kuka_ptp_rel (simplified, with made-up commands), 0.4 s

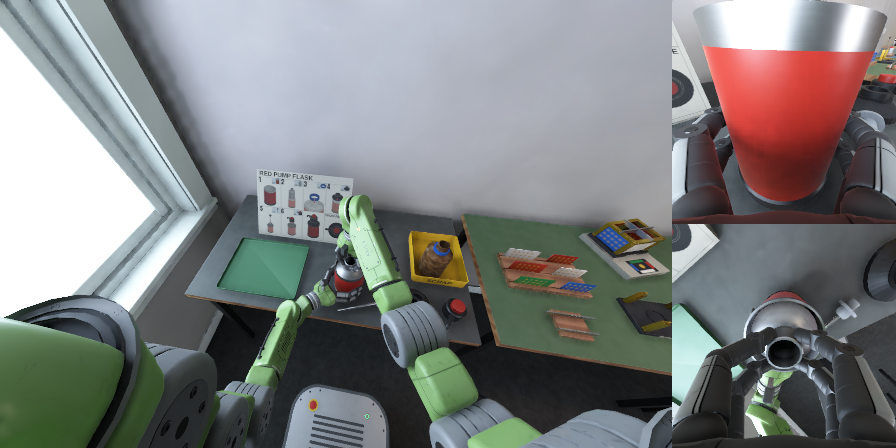R joints -27 9 59 35 134 129 -80, 527 29 178, -1 1 -100, -50 -87 0, 17, tips 20 -15 145, 18 17 145, -18 17 145, -18 -16 145. L joints 1 -7 4 66 120 -55 -15, 525 30 57, 71 -69 -13, -70 -71 0, 103, tips 18 61 147, 18 -59 147, -18 -58 147, -18 60 147. Torso joints 768. Base. Camera 110 13 852, 65 10 -75, 16 -99 0

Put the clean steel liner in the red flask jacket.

R: PTP_REL {A1 -0.01, A2 -0.05, A3 0.05, A4 0.02, A5 -0.02, A6 0.03, A7 -0.01}
R: GRIP(24.6)
R: SET_thumb({thumb_x 0.9, thumb_y -18.3, thumb_z 5.9})
R: SET_index({index_x -1.0, index_y 24.4, index_z 9.0})
R: SET_middle({middle_x -1.0, middle_y 24.4, middle_z 9.1})
R: SET_ring({ring_x -1.0, ring_y -24.5, ring_z 9.1})
L: GRIP(88.1)
